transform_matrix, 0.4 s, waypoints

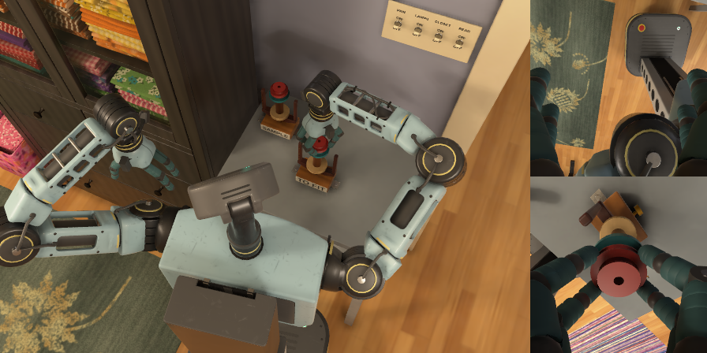R 430 -81 188, 0 0 -100, 66 -75 0, 32, tips 18 -24 130, 19 24 131, -19 24 131, -19 -24 131. L 178 274 327, 0 0 -100, 0 -100 0, 112, tips 19 66 131, 19 -66 131, -19 -66 131, -19 66 131. Base. Camera -312 -171 1361, 46 15 -88, 24 -97 -4
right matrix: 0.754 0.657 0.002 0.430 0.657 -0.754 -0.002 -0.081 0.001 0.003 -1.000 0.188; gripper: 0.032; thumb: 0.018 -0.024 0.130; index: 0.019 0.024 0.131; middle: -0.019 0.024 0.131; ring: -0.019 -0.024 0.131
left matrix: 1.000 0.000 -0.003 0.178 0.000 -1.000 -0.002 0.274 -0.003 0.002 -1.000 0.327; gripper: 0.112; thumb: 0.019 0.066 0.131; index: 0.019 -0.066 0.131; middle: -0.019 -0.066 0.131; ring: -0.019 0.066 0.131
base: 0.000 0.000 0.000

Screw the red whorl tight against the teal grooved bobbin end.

right matrix: 0.756 0.654 0.001 0.430 0.654 -0.756 0.001 -0.081 0.002 0.000 -1.000 0.188; gripper: 0.041; thumb: 0.018 -0.028 0.130; index: 0.019 0.028 0.131; middle: -0.019 0.028 0.131; ring: -0.019 -0.028 0.131
left matrix: 1.000 0.000 -0.002 0.178 0.000 -1.000 -0.002 0.274 -0.002 0.002 -1.000 0.327
